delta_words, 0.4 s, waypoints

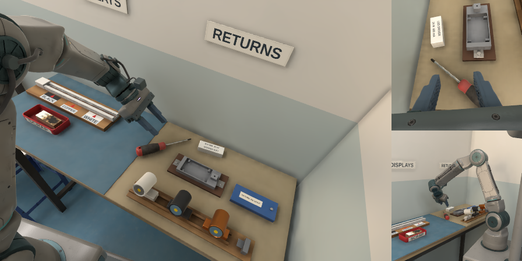R -61 509 479, 68 70 -19, -34 8 -94, 48. Camera 1433, 9 73 68, 99 -12 0

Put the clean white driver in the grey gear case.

R right 153 down 8 near 11 tipaway 1 ccw 2 tipright 1
